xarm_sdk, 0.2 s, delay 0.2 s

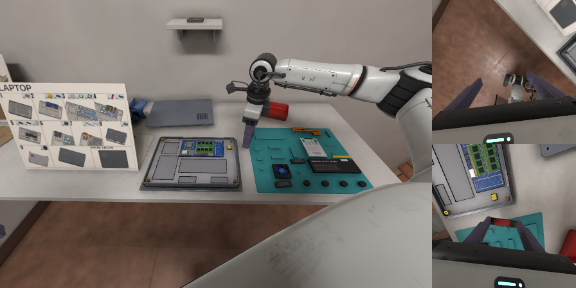R 471 -319 865, 0 -1 -100, 69 -73 1, 75. L 320 340 998, 0 0 -100, 42 -91 0, 128. Base. Head -24 47. Camera 143 -32 1274, 62 -28 -73, -41 -91 0
right.set_servo_cartesian([471.0, -319.2, 865.0, 179.6, 0.5, 43.5])
right.set_gripper_position(501)
left.set_servo_cartesian([319.9, 339.7, 997.6, -179.8, -0.1, 24.8])
left.set_gripper_position(850)
base.move(0.0, 0.0, 0.0)
head.move(-24.1, 46.9)

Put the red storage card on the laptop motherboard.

right.set_servo_cartesian([501.6, -216.1, 853.0, 179.9, -0.1, 63.5])
right.set_gripper_position(485)
left.set_servo_cartesian([319.7, 339.7, 997.4, -179.9, 0.0, 24.8])
base.move(-0.1, -0.1, 0.0)
